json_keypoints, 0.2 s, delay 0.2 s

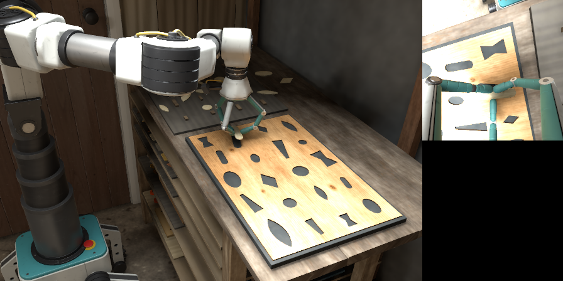R 531 -281 20, -2 -2 -100, 74 67 -3, 14, tips 0 -6 166, 7 4 165, -22 14 167. Base. Camera 32 -1200 716, 35 75 -56, 91 -42 0
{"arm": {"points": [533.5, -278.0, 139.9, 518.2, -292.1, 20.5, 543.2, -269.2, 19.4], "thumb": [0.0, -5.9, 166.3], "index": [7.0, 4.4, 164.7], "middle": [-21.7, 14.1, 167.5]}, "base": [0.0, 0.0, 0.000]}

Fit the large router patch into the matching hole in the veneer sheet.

{"arm": {"points": [533.1, -279.2, 132.6, 522.9, -289.2, 13.0, 538.0, -275.3, 12.3], "thumb": [0.0, -2.5, 164.5], "index": [6.9, 4.3, 164.3], "middle": [-15.7, 9.0, 164.7]}}
